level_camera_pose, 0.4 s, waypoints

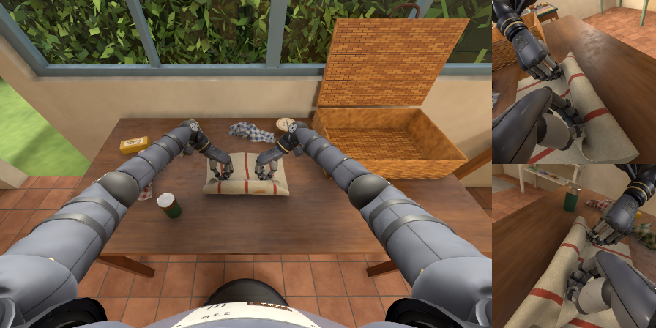R 80 628 417, 0 94 -34, -100 0 0, 0, tips 16 44 121, 20 57 124, 4 55 124, -12 52 122, -28 54 109. L -97 627 420, 0 94 -34, -100 0 0, 0, tips 16 -41 122, 21 -55 125, 4 -57 125, -13 -52 122, -28 -53 109. Base. Head 0 52. Camera 664, 0 79 62, 100 0 0
R520657354500594466400500500000t500500500i500500500m500500500r500500500l500500500 L476657355500594466400500500000t500500500i500500500m500500500r500500500l500500500 B500500500 E500500

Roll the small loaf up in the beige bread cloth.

R520660355500594466400500500000t500505498i501495499m500498499r500501500 L476659356500594466400500500000t501492497i499506498m500502499r500499500
